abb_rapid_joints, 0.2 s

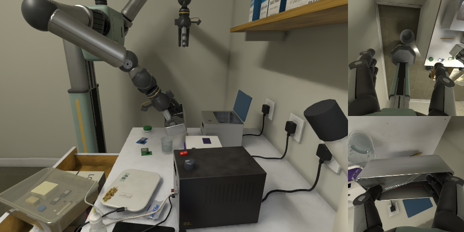R joints 77 95 -109 112 -23 1 13, 474 -445 126, 54 29 -79, -5 95 32, 95, tips 0 -60 146, 23 52 147, 0 52 147, -23 52 147. L joints 141 -1 -125 88 -55 52 -91, 517 -26 431, 0 0 -100, 0 -100 0, 126, tips 0 76 145, 23 -74 147, 0 -74 147, -23 -74 147. Torso joints 772. Camera 481 -1253 427, -2 94 -34, 100 2 0
T_ROB_R: MoveAbsJ [76.8,95.3,-108.6,112.0,-23.1,0.6,13.4], vmax, fine, tool0;
T_ROB_R: g_MoveTo 95.0;
T_ROB_R: Set_thumb [0.0,-60.2,145.6];
T_ROB_R: Set_index [23.0,52.1,146.9];
T_ROB_R: Set_middle [0.0,52.4,147.1];
T_ROB_R: Set_ring [-23.0,52.1,147.0];
T_ROB_L: MoveAbsJ [141.1,-1.0,-125.5,88.1,-55.2,52.2,-90.9], vmax, fine, tool0;
T_ROB_L: g_MoveTo 126.1;
T_ROB_L: Set_thumb [0.0,75.8,144.9];
T_ROB_L: Set_index [23.0,-74.1,146.5];
T_ROB_L: Set_middle [0.0,-74.1,146.5];
T_ROB_L: Set_ring [-23.0,-74.1,146.5];
Set_torso [772.4];

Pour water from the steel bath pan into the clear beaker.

T_ROB_R: MoveAbsJ [76.8,95.6,-108.6,112.2,-22.6,0.6,13.1], vmax, fine, tool0;
T_ROB_R: g_MoveTo 126.1;
T_ROB_R: Set_thumb [0.0,-85.6,135.2];
T_ROB_R: Set_index [23.0,66.1,143.8];
T_ROB_R: Set_middle [0.0,69.4,143.0];
T_ROB_R: Set_ring [-23.0,68.4,143.1];
T_ROB_L: MoveAbsJ [141.1,-1.0,-125.5,88.2,-55.2,52.1,-90.9], vmax, fine, tool0;
